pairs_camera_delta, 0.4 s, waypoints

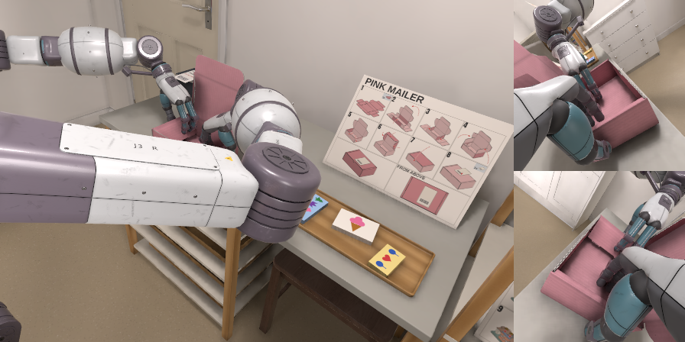R -117 -51 1074, -3 77 64, -78 -42 47, 69, tips 21 13 153, 30 103 155, 5 102 154. L -255 -149 1146, 5 85 52, -78 -30 55, 37, tips 21 -29 153, 30 -87 154, 5 -87 154. Base. Camera 641, 9 -79 -60

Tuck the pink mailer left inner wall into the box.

R: position x=+0 y=+7 z=+6 rotation rx=-0.7 ry=+0.6 rz=-0.8 grip=+3 thumb thumb_x=+0 thumb_y=+0 thumb_z=+0 index index_x=+1 index_y=+6 index_z=-1 middle middle_x=+0 middle_y=+0 middle_z=+0 | L: position x=+1 y=+5 z=+5 rotation rx=+2.9 ry=-2.4 rz=+3.6 grip=-1 thumb thumb_x=+0 thumb_y=+0 thumb_z=+0 index index_x=+0 index_y=+0 index_z=+0 middle middle_x=+1 middle_y=+1 middle_z=+0 | base forward=+0 left=+0 turn_left=+0.0
